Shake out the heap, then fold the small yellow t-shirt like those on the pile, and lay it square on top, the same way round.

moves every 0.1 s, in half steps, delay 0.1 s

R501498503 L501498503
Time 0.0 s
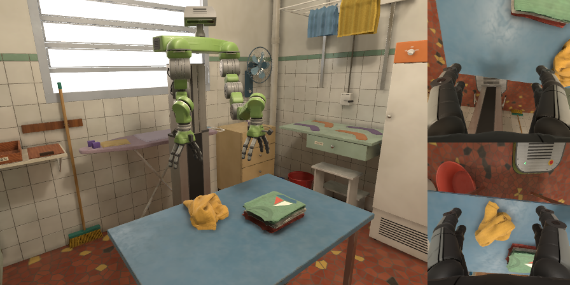C515 R465602540500600500572500570126t518426647i518574647m482574647r482426647e454551615 L549601562500600500428500430126t518574647i518426647m482426647r482574647e534559636

R502504496500502500500t500506500i500494500m500494500r500506500
R505512485500508500500t500512500i500489500m500489500r500511500
R508524473500512500500i500489500m500489500r500511500
R512532464500516500500t500509499i500489499m500489499r500511499
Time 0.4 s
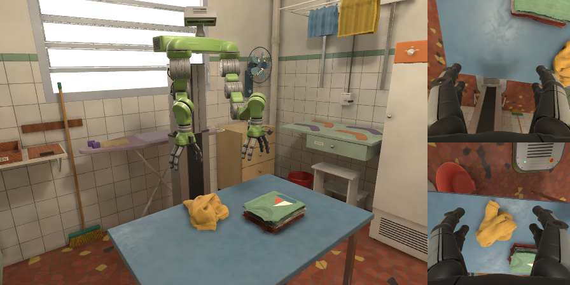C515 R466604536500600501575500566111t518437647i518564647m482564647r482436647e454552612 L549601562500600500428500430126t518574647i518426647m482426647r482574647e535559636

R512536457498518499500t500506500i500489500m500489500r500511500
R510536457497518501500t500505500i500489500m500489500r500511500
R512536457497518501500t500506500i500488500m500488500r500512500
R512536457498518499500t500507500i500489500m500489500r500511500
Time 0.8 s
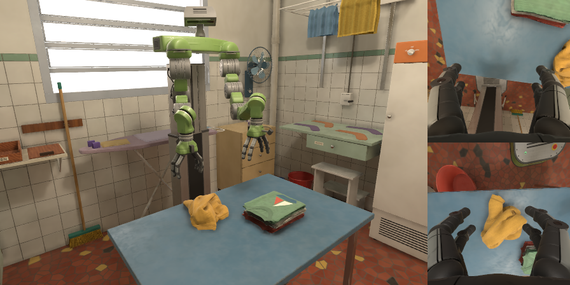C515 R468612527500600501583500556091t518444647i518551647m482551647r482449647e456554603 L549601562500600500428500430126t518574647i518426647m482426647r482574647e534559636

R512536457498518499500t500508500i500489500m500489500r500511500
R512536457498518499500t500508500i500488500m500488500r500512500
R512536457498518499500t500508500i500489500m500489500r500511500 L498498504
R512536457497520501500t500509500i500495500m500495500r500505500
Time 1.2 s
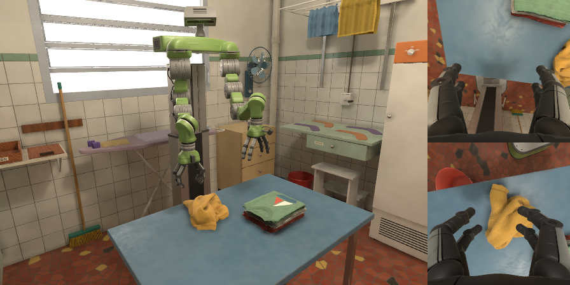C515 R471621517500600501589500545068t518454647i518538647m482538647r482462647e458555593 L549601562500600500428500430126t518574647i518426647m482426647r482574647e534559636

R512534457497518501500t500509500i500495500m500495500r500505500
R512534457498518499500t500510500
R510530463498516499500t500503500i500491499m500491499r500509499
R508524473498514499500t500514497i500477494m500477494r500523494
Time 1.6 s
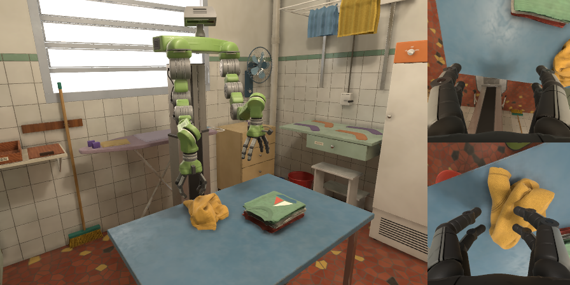C515 R473628508500600501594500533052t518464647i518532647m482532647r482468647e460554583 L549601562500600500428500430126t518574647i518426647m482426647r482574647e534559636

R505514485t500501500i500499500m500499500r500501500
Rt500501500i500507501m500507501r500493501 L500498504
hold
R500498504i500507501m500507501r500493501
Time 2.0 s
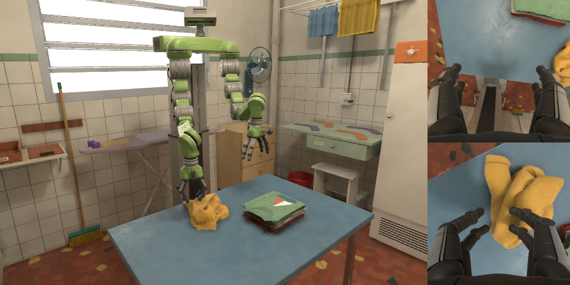C515 R474630506500600500595500530048t518467646i518531646m482531646r482469646e460554581 L549601562500600500428500430126t518574647i518426647m482426647r482574647e534559636

Ri500499500m500499500r500501500
R498502504t500504500i500495500m500495500r500505500
R492510508500502500500
R486520511t500504500i500495500m500495500r500505500
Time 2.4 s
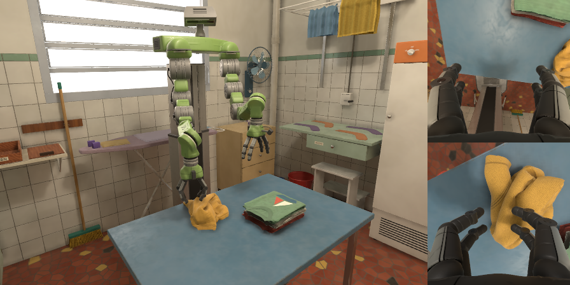C515 R473631506500600500596500530044t518469646i518529647m482529647r482471647e460555581 L549601562500600500428500430126t518574647i518426647m482426647r482574647e534559636

R484526512t500504500i500496500m500496500r500504500
R484528511t500505500
R487530510500502500500t500507498i500489497m500489497r500511497
R492532508t500502500i500499500m500499500r500501500
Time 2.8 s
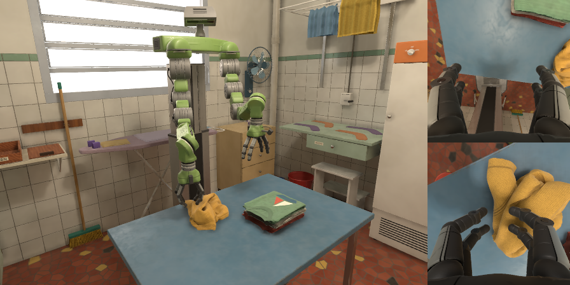C515 R470637508500600501596500529033t518475646i518524646m482524646r482476646e459557582 L549601562500600500428500430126t518574647i518426647m482426647r482574647e534559636

R498532504
R500534504
R500536504m500504501
R500532504i500502500
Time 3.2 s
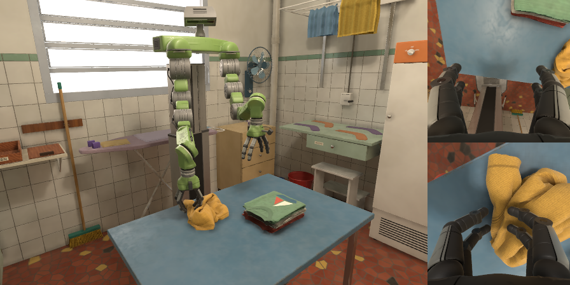C515 R470645508500600500596499528032t518475646i518523646m482523646r482476646e459559581 L549601562500600500428500430126t518574647i518426647m482426647r482574647e534559636

R500524504m500503501r500499500
R499522506i500503501m500504501
R499522506i500504502
R499520506501502503500i500504503m500505502
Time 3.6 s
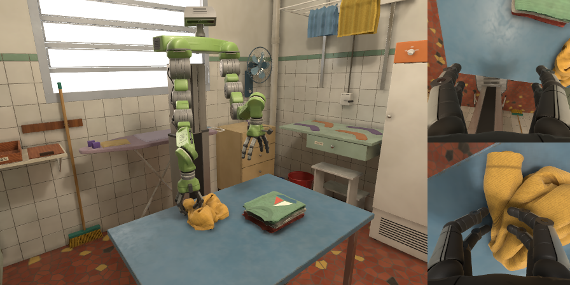C515 R470646508501600500596499529032t518475646i518523644m482523645r482475647e459559580 L549601563500600500428500430126t518574647i518426647m482426647r482574647e534559636

R499520506i500505503
Ri500505504m500506503
Ri500506504
Ri500507504
Ri500507504m500507503
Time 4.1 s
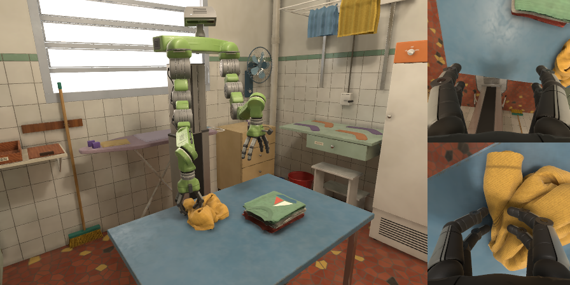C515 R470646508501600500596499528032t518475646i518523645m482523646r482475647e459559580 L549601563500600500428500430126t518574647i518426647m482426647r482574647e534559635

Ri500508504m500507503
hold
R499516506i500508504m500507503
R499504506i500509504
R499490506m500507503
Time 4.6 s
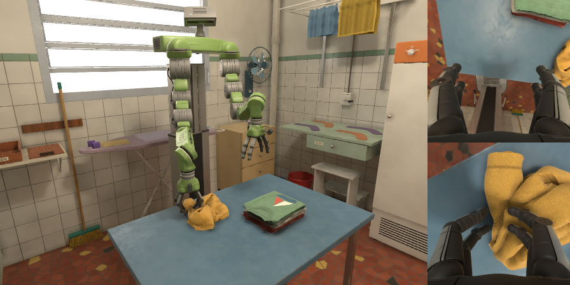C515 R470645508501600500596499528034t518475646i518524647m482525647r482475647e459559580 L549601563500600500428500430126t518574647i518426647m482426647r482574647e534559635

R499474506
R499466506i500506501
R499468508499496502500i500502500m500502500
R495478515499490502500i500497498m500498498
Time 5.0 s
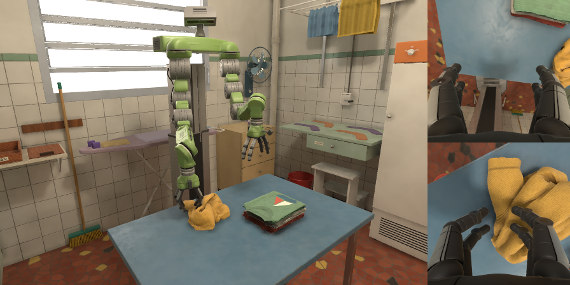C515 R469639509500600501596500530041t518475646i518531649m482530649r482475647e459558583 L549601562500600500428500430126t518574647i518426647m482426647r482574647e534559636

R488490527499482502500i500494497m500495497e493512525
R480498535500474500500m500495498e491518535
R479502539500472500500
R482504536500474500500
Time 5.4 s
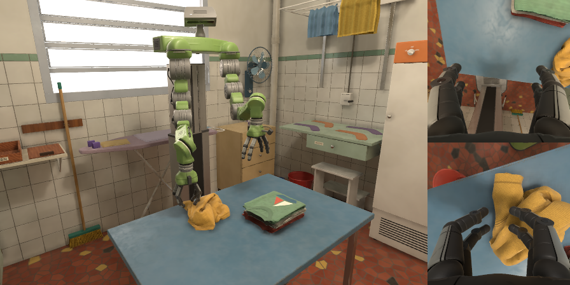C515 R466639515500600500589500546035t518475646i518526647m482525647r482475647e457561590 L549601562500600500428500430126t518574647i518426647m482426647r482574647e534559636

R490514528500482500500i500499500
R496522518500488500500
R500526511500492500500
R500520504
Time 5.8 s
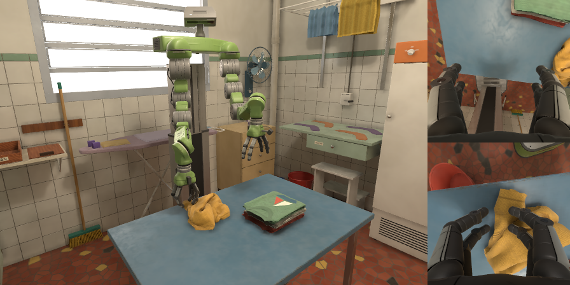C515 R465644518500600500585500553034t518475646i518525647m482525647r482475647e456563593 L549601562500600500428500430126t518574647i518426647m482426647r482574647e534559636

R498512504
hold
hold
hold
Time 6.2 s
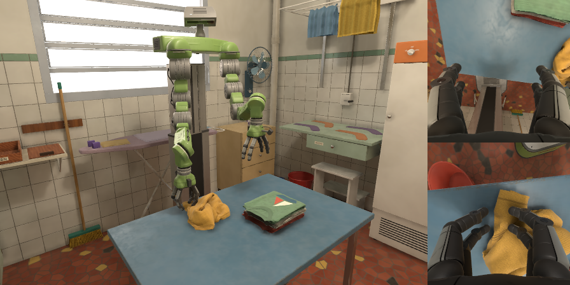C515 R465645518500600500585500553034t518475646i518525647m482525647r482475647e456563593 L549601562500600500428500430126t518574647i518426647m482426647r482574647e534559636

hold
hold
R500498504
R502498505
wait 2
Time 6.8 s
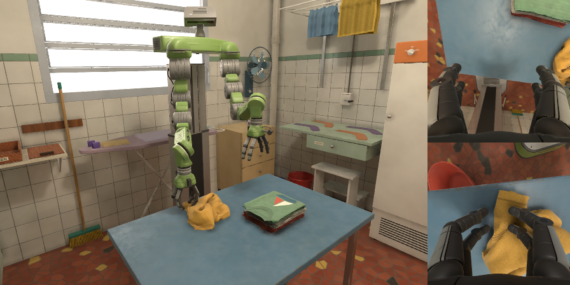C515 R465645518500600500585500553034t518475646i518525647m482525647r482475647e456563593 L549601562500600500428500430126t518574647i518426647m482426647r482574647e534559636

R499498502
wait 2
R497500507
R493500512m500501500
R493502510
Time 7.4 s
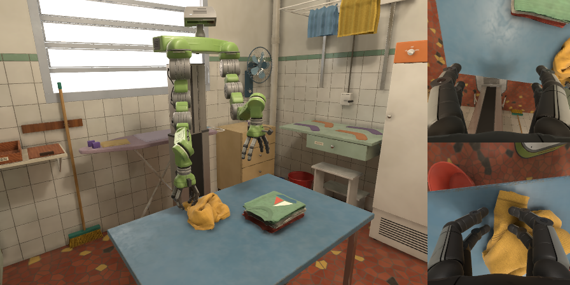C515 R464645520500600500585500553034t518475646i518525647m482525647r482475647e456564594 L549601562500600500428500430126t518574647i518426647m482426647r482574647e534559636

R496506505
R498510504
R498512504
R501510503
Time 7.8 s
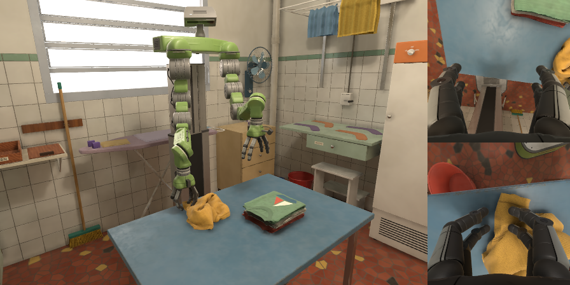C515 R464647520500600500585500553034t518475646i518525647m482525646r482475647e456564594 L549601562500600500428500430126t518574647i518426647m482426647r482574647e534559636

hold
hold
R498506504
Rt500504500i500495500m500501501
Rt500518498i500486497
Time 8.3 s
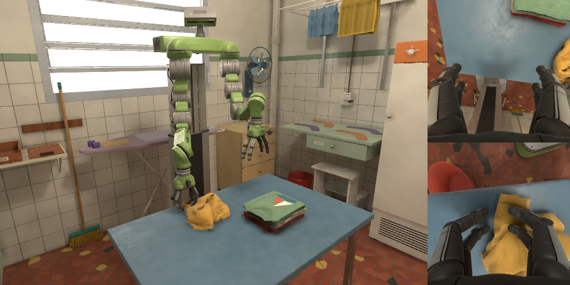C515 R464647520501600500585500553034t518475646i518524646m482525646r482475647e456564594 L549601563500600500428500430126t518574647i518426647m482426647r482574647e534559636

Rt500520497i500485496
Rt500520495i500485495
Rt500514496i500487496
Rt500508497i500488496
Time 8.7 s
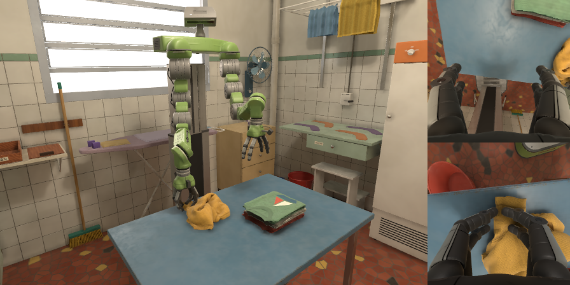C515 R464647520501600500585500553000t518495643i518511643m482525646r482475647e456564594 L549601562500600500428500430126t518574647i518426647m482426647r482574647e534559636

hold
Ri500487495
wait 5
R498492504
R498478505
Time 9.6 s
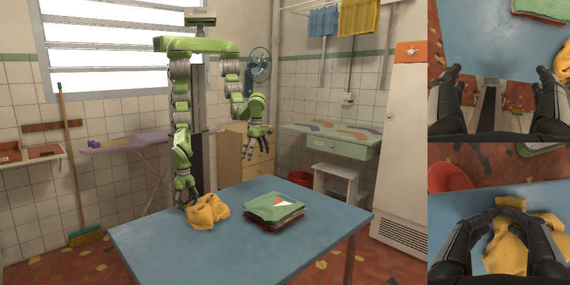C515 R463646520500600500585500553000t518495644i518510644m482525646r482475647e456564594 L549601562500600500428500430126t518574647i518426647m482426647r482574647e534559636

R497468503
R497464503
R497464503
R498466504
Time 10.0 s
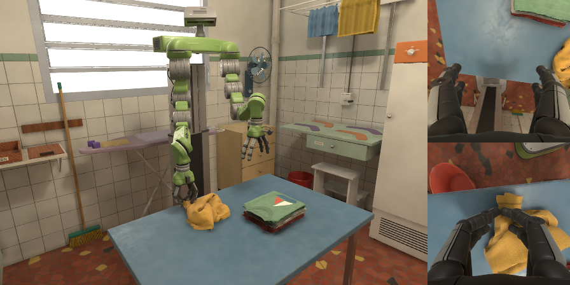C515 R463639520500600500585500553000t518495644i518510644m482526647r482475647e455563596 L549601562500600500428500430126t518574647i518426647m482426647r482574647e534559636

R499478502
hold
hold
hold
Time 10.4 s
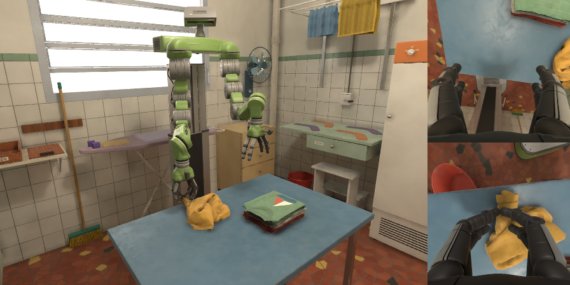C515 R463637520500600500585500553000t518495644i518510644m482526647r482475647e455562596 L549601562500600500428500430126t518574647i518426647m482426647r482574647e534559636

hold
hold
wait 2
R500498504500498500500t500500499i500497500m500492500r500507500
R501498507500496500500t500478502i500515503m500497500r500502500
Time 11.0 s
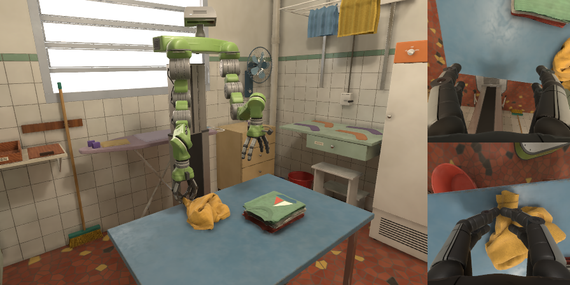C515 R463637520500600500584500554000t518495644i518510644m482525647r482476647e455562596 L549601562500600500428500430126t518574647i518426647m482426647r482574647e534559636

R500500509500496500500t500469502i500524503m500504500r500496500
R501500512500494500500t500469502i500528502m500512500r500488500
R501500513500494500500t500485500i500517500m500513500r500487500
R501500513500494500500t500497500i500507500
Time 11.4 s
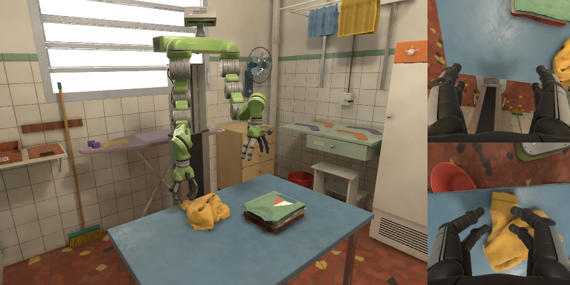C515 R463638522500600500582500557057t518463646i518535647m482533647r482467647e455562598 L549601562500600500428500430126t518574647i518426647m482426647r482574647e534559636

R501500512500494500500
R501500512500494500500
R501500512500494500500
R501500512498494499500
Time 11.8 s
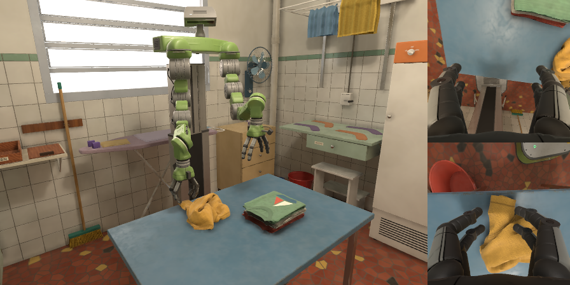C515 R463638524500600500579500561056t518465647i518536647m482535647r482465647e455563599 L549601562500600500428500430126t518574647i518426647m482426647r482574647e534559636

R500498509498494499500
R500500511500494500500
R501500512500494500500
R501500512500494500500
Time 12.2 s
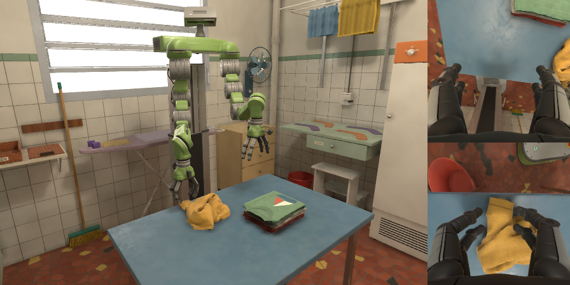C515 R463638525500600500577500564056t518465647i518536647m482535647r482465647e455563601 L549601562500600500428500430126t518574647i518426647m482426647r482574647e534559636

R500498509500494500500
R500500509
hold
hold
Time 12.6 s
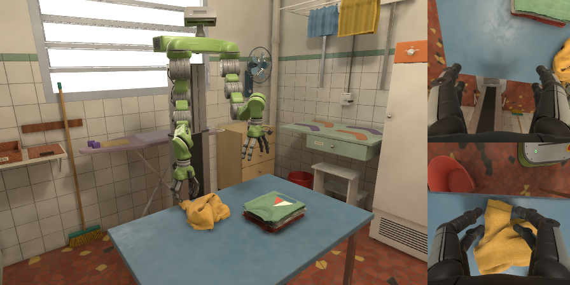C515 R463639526500600500575500566056t518465647i518536647m482535647r482465647e455564602 L549601562500600500428500430126t518574647i518426647m482426647r482574647e534559636

hold
R499504502
R499512502
R500520504
R500526504
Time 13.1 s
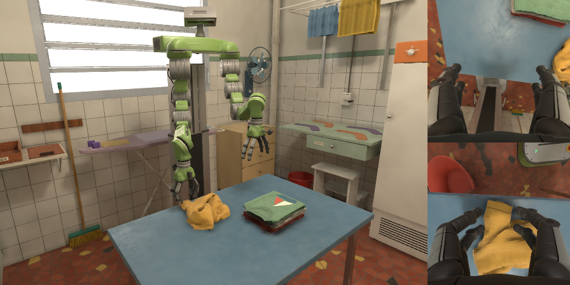C515 R463642527500600500575500566056t518465647i518536647m482535647r482465647e455564602 L549601562500600500428500430126t518574647i518426647m482426647r482574647e534559636

R500528504
R499526502
R500522504
R501514503
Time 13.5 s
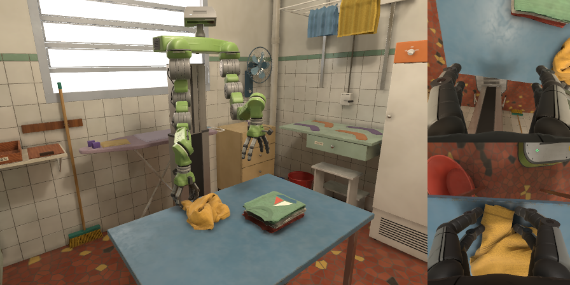C515 R463647527500600500575500566056t518465647i518536647m482535647r482465647e455566601 L549601562500600500428500430126t518574647i518426647m482426647r482574647e534559636

R501506503
hold
hold
hold
hold
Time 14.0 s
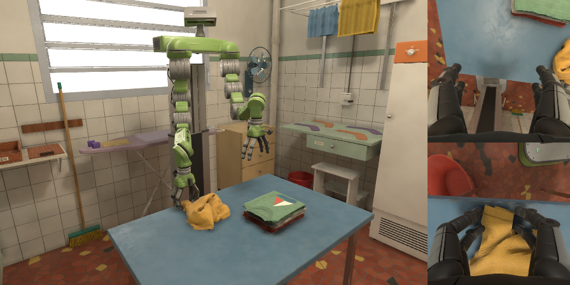C515 R463648527500600500575500566055t518465647i518535646m482536647r482465646e455566601 L549601562500600500428500430126t518574647i518426647m482426647r482574647e534559636

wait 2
Ri500499499
hold
Rt500502500i500498500m500498500r500501500
Rt500505500i500495500m500495500r500505500
hold
Rt500505500i500495500m500495500
Rt500505500i500495500m500495500r500505500
Rt500505500m500495500r500505500
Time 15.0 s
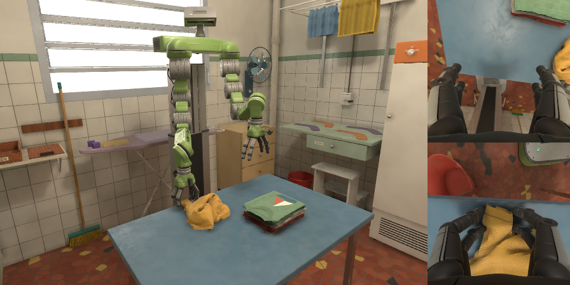C515 R464648526500600500575500566044t518470647i518530646m482533647r482469646e455566601 L549601562500600500428500430126t518574647i518426647m482426647r482574647e534559636

Rt500505500i500496500m500495500r500505500
Rt500505500i500496500m500495500r500505500
Rt500505500i500496500m500495500r500505500
Rt500505500i500496500m500495500r500505500
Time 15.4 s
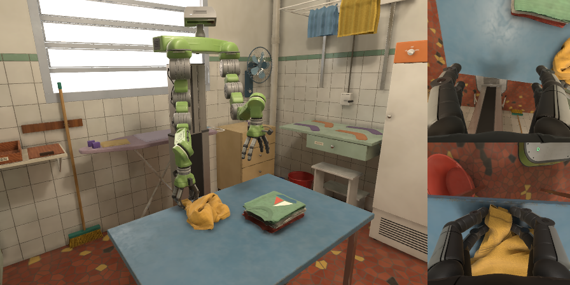C515 R464648526500600500575500566033t518476647i518525646m482529647r482474646e455566601 L549601562500600500428500430126t518574647i518426647m482426647r482574647e534559636

Rt500505500i500496500m500495500r500505500
Rt500505500i500496500m500495500r500505500
Rt500505500i500496500m500495500r500505500
Rt500505500i500496500m500495500r500505500
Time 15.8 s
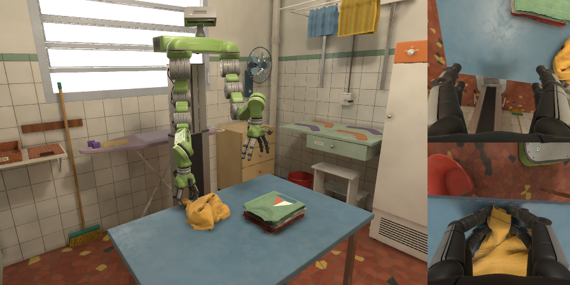C515 R464648526500600500575500566023t518483647i518521646m482525647r482479646e455566601 L549601562500600500428500430126t518574647i518426647m482426647r482574647e534559636

Rt500505500i500496500m500495500r500505500
Rt500505500i500496500m500495500r500505500
Rt500505500i500496500m500495500r500505500
Rt500505500i500496500m500495500r500505500
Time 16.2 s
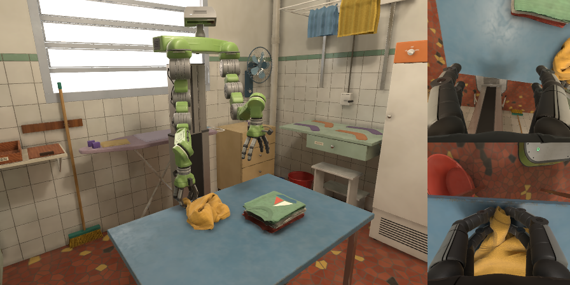C515 R464648526500600500575500566012t518489647i518516646m482521647r482484647e455566601 L549601562500600500428500430126t518574647i518426647m482426647r482574647e534559636

Rt500505500i500496500m500495500r500505500
Rt500505500i500496500m500495500r500505500
Rt500505500i500496500m500495500r500505500
Rt500505500i500496500m500495500r500505500
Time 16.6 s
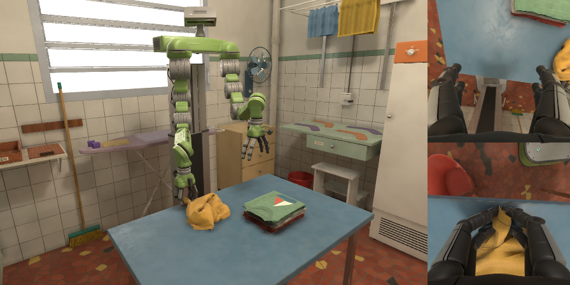C515 R463648526500600500575500566003t518494647i518513646m482517647r482489647e455566601 L549601562500600500428500430126t518574647i518426647m482426647r482574647e534559636

Rt500505500i500495500m500494500r500505500
Ri500494500m500494500r500506500
Ri500493499m500493499r500507499
Rt500503499i500497499m500492499r500508499
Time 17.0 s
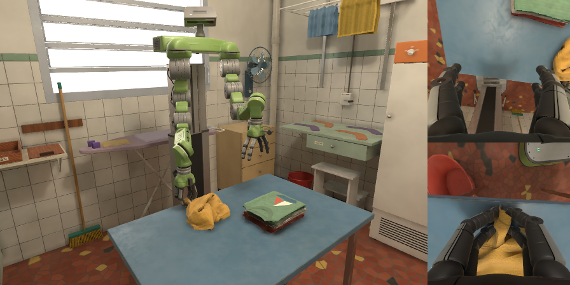C515 R463647526500600500575500566001t518496648i518512648m482514648r482492648e455566601 L549601562500600500428500430126t518574647i518426647m482426647r482574647e534559636

Rt500503498m500491498
Rt500513493i500482492m500483492r500517491
Rt500524486i500466481m500467481r500532479
Rt500533477i500455467m500455467r500544465
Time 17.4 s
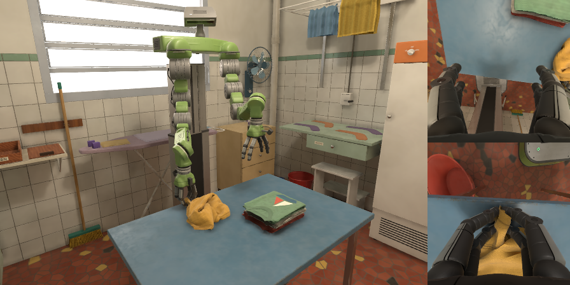C515 R463647526500600500575500566000t518496648i518512648m482512648r482494648e455566601 L549601562500600500428500430126t518574647i518426647m482426647r482574647e534559636

Rt500533477i500454467
hold
Rm500457469
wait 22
R502490501
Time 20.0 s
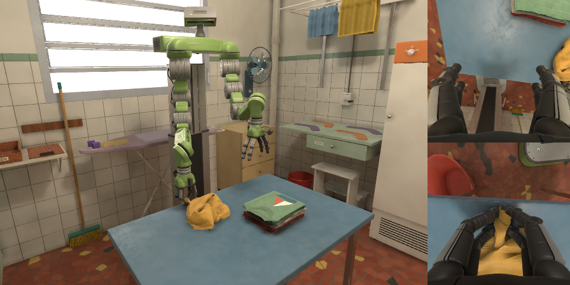C515 R463647526500600500575500566000t518497647i518512647m482511647r482495647e455566601 L549601562500600500428500430126t518574647i518426647m482426647r482574647e534559636

R503476497
R507458490
R508450486
R507444484
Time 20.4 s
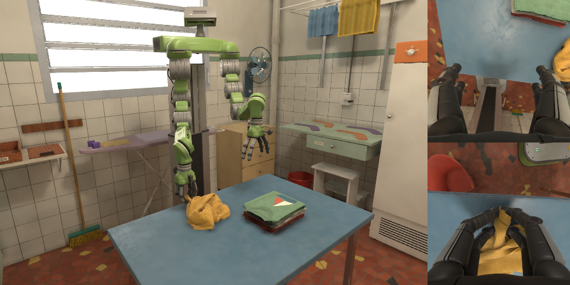C515 R465641524500600500575500566000t518497647i518512647m482511647r482495647e455564600 L549601562500600500428500430126t518574647i518426647m482426647r482574647e534559636

R506446485
R505456489
R505468493
R502482496
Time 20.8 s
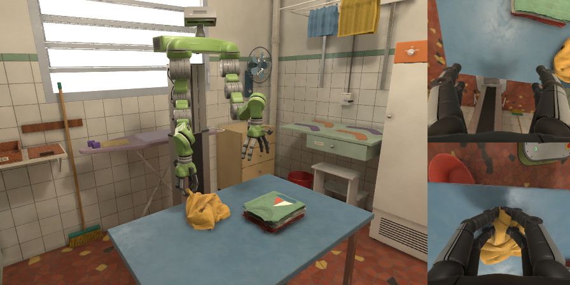C515 R466632521500600500575500566000t518497647i518512647m482511647r482495647e456561598 L549601562500600500428500430126t518574647i518426647m482426647r482574647e534559636

hold
hold
hold
hold
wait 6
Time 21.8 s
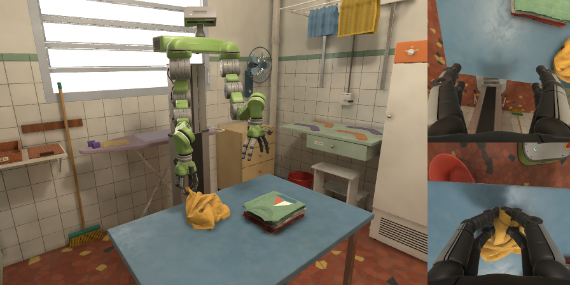C515 R466631521500600500575500566000t518497647i518512647m482511647r482495647e456561598 L549601562500600500428500430126t518574647i518426647m482426647r482574647e534559636

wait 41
R503476493496494500500
R509454480493488501500
R512432468491482500500
R512420462489478500500
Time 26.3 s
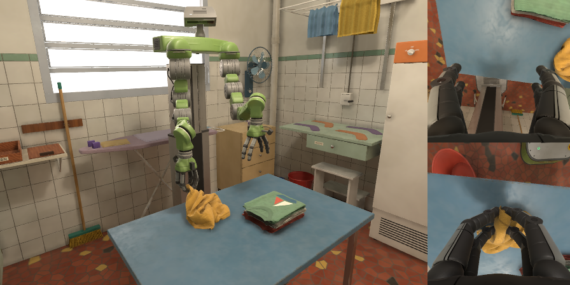C515 R467624517500600496570503571000t518497647i518512647m482511647r482495647e457559596 L549601562500600500428500430126t518574647i518426647m482426647r482574647e534559636

R513412460487476501500
R514412463487476501500
R512410464487476501500
R510410467489476500500
